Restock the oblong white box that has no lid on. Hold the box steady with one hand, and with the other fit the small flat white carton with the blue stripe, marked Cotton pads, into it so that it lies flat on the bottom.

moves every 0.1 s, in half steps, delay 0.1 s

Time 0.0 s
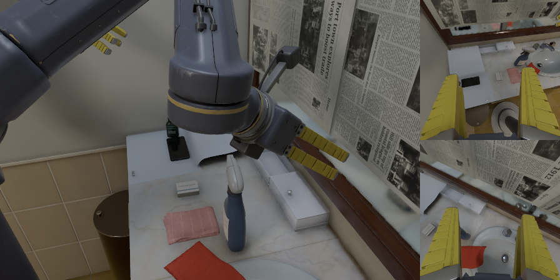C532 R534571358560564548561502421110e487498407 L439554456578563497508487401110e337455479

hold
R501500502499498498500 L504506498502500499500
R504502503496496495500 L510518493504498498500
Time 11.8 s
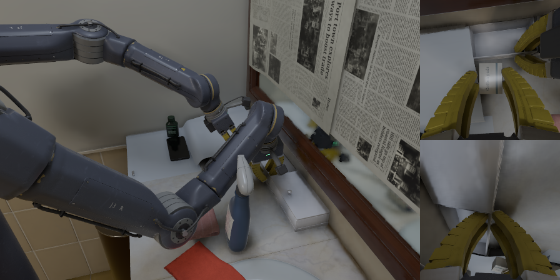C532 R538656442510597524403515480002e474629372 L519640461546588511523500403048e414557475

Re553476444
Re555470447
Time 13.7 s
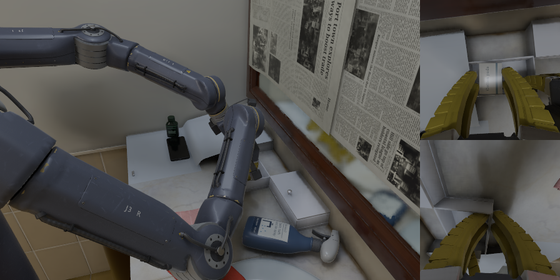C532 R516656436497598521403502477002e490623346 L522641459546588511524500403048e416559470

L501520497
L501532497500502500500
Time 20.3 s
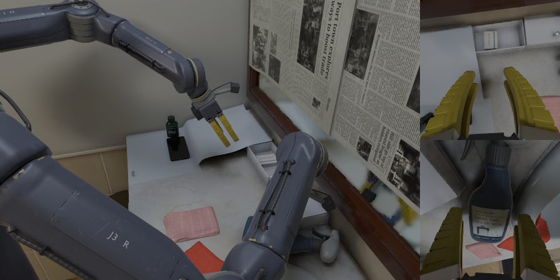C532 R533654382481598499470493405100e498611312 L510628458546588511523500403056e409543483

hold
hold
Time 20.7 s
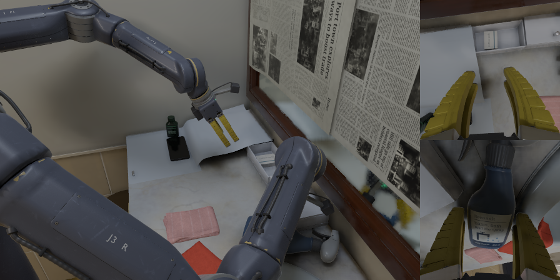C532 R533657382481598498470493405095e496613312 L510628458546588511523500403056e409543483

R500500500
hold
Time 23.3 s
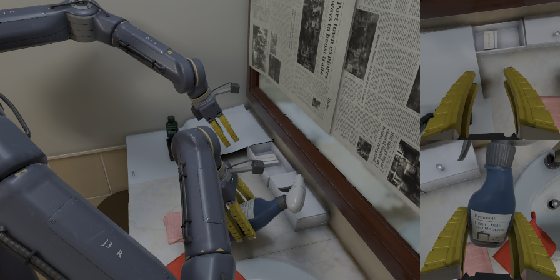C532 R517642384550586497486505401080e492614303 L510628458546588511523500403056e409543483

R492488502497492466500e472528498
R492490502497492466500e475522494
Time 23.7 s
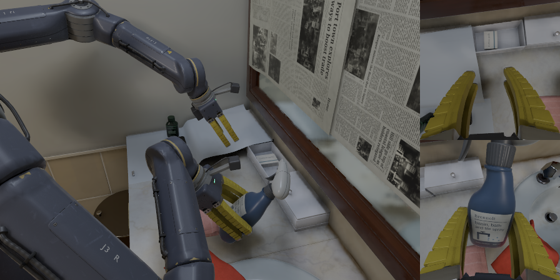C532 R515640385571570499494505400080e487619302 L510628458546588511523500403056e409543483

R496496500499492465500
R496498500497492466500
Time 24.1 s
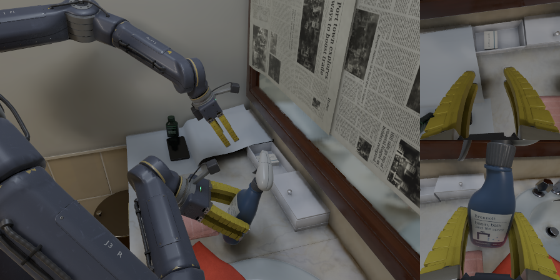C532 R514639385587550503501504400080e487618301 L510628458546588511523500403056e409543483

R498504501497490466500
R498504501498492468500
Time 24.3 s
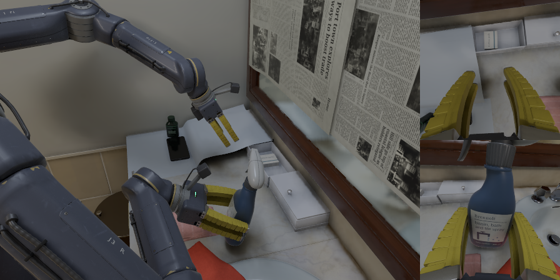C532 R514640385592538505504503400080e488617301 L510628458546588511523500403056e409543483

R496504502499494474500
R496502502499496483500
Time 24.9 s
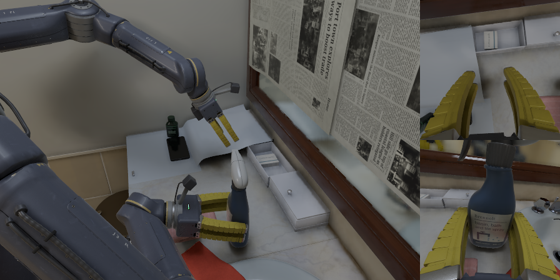C532 R513641385598518511511500401080e489616301 L510628458546588511523500403056e409543483

R501504497499502498500
R499508498
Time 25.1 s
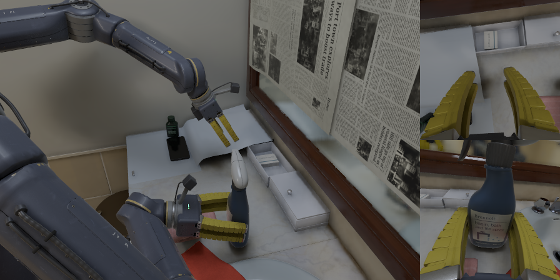C532 R513641385598518511511500401080e489616301 L510628458546588511523500403056e409543483

R498512501501500497500
R498512501501500497500
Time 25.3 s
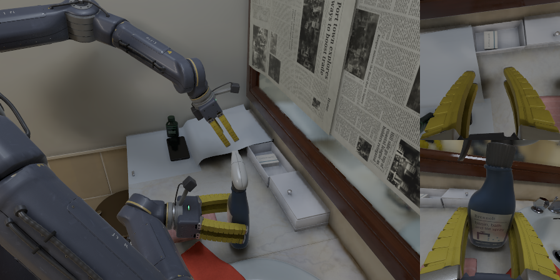C532 R513642385598517510510500401080e488617301 L510628458546588511523500403056e409543483

R497512499
R497512499499500498526
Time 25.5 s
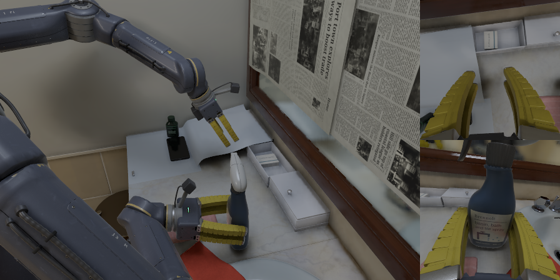C532 R513643385598516510510500401080e488617301 L510628458546588511523500403056e409543483

hold
hold
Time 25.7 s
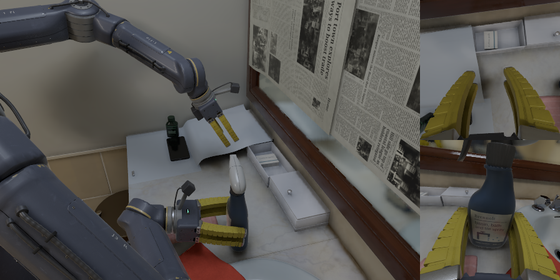C532 R513644385598515510510500401080e488618302 L510628458546588511523500403056e409543483

hold
hold
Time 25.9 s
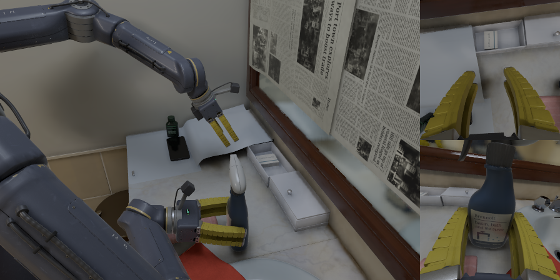C532 R513644385598515510510499401081e488618302 L510628458546588511523500403056e409543483

hold
hold
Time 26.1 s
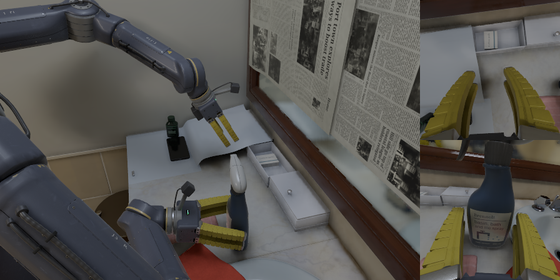C532 R513645385598515510510500401102e487618302 L510628458546588511523500403056e409543483

hold
hold
hold
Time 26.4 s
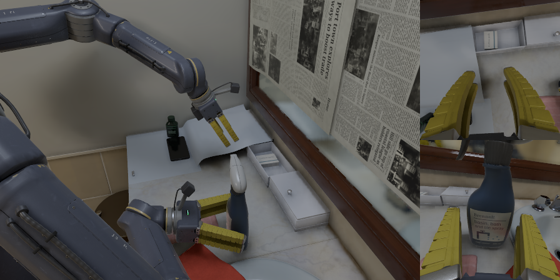C532 R513645385598515510510500401106e487618302 L510628458546588511523500403056e409543483

R490498498
R477496498
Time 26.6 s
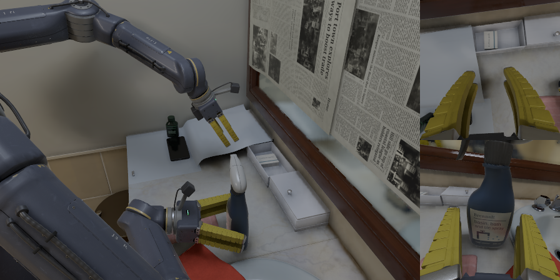C532 R513645385598515510510500401106e487618302 L510628458546588511523500403056e409543483

R463494496
R454494496
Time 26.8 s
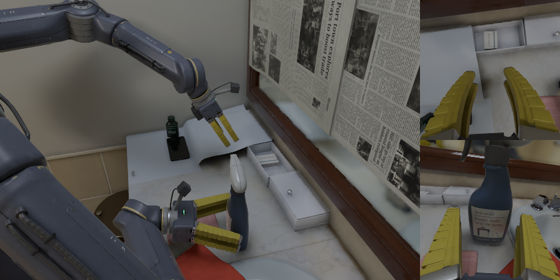C532 R509644385598515510510500401106e486619301 L510628458546588511523500403056e409543483

R445488497
R445480500e454536497
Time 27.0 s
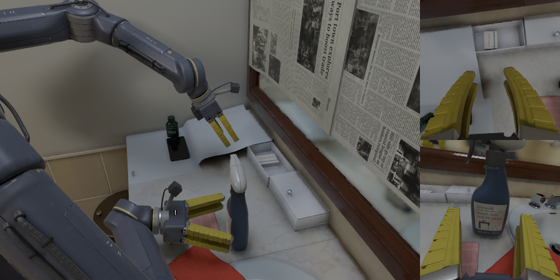C532 R504643384598515510510500401106e483622301 L510628458546588511523500403056e409543483

R449470504501500502500e448540498
R455462508e445540502
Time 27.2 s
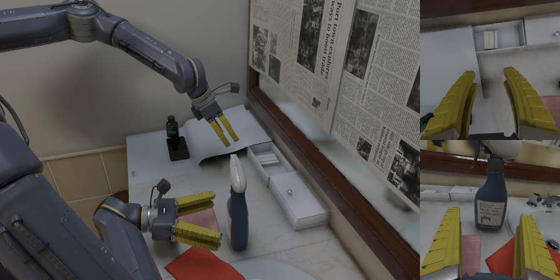C532 R498641384598516510510500401106e478625301 L510628458546588511523500403056e409543483

R467466509501500502500e456532505
R478476506e472520507
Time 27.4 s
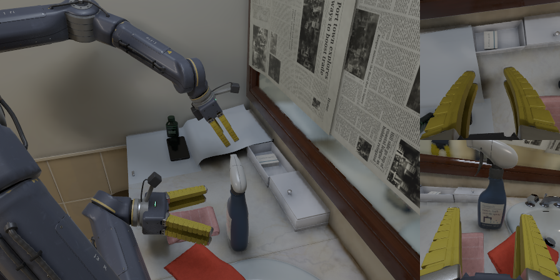C532 R493637385598517510510500401106e472630301 L510628458546588510523500403056e409543483

R490488503
hold
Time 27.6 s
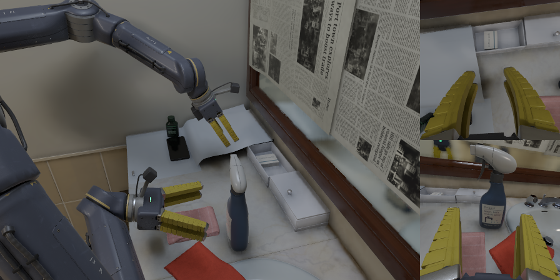C532 R491634386598518510510500401106e469632301 L510628458546588510523500403056e409543483

hold
hold
R500500500498500501500
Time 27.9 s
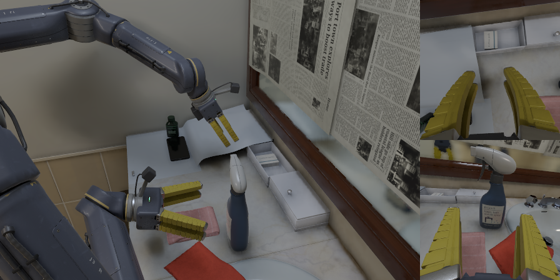C532 R491634386598517510510500401106e469632301 L510628458546588511523500403056e409543483

hold
R500500500500500500500
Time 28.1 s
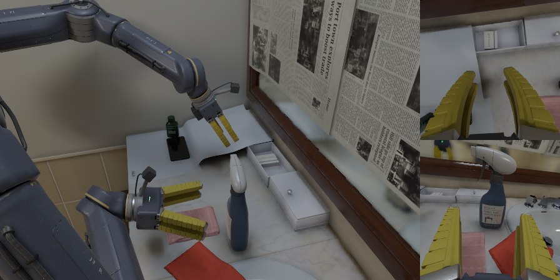C532 R491634386598518510510500401106e469632301 L510628458546588511523500403056e409543483

hold
hold
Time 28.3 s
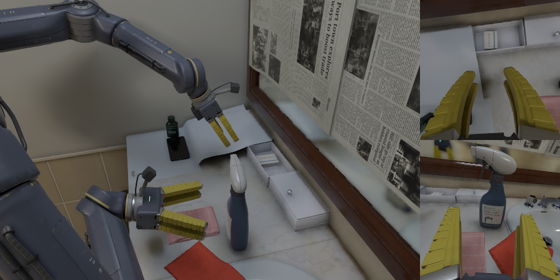C532 R491634386598517510510500401106e469632301 L510628458546588511523500403056e409543483

hold
hold
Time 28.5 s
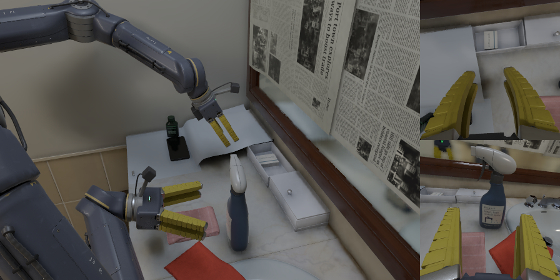C532 R491634386598517510510500401106e469632301 L510628458546588511523500403056e409543483

hold
hold
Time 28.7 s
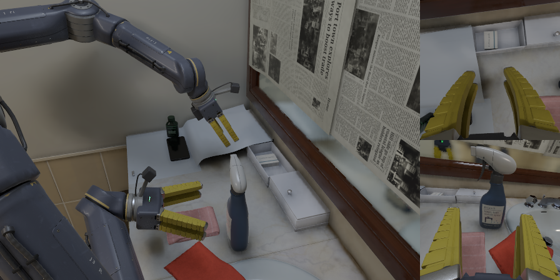C532 R491634386598517510510500401106e469632301 L510628458546588511523500403056e409543483

hold
hold
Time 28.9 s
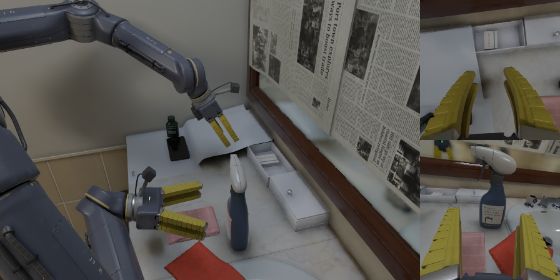C532 R491634386598517510510500401106e469632301 L510628458546588511523500403056e409543483

done
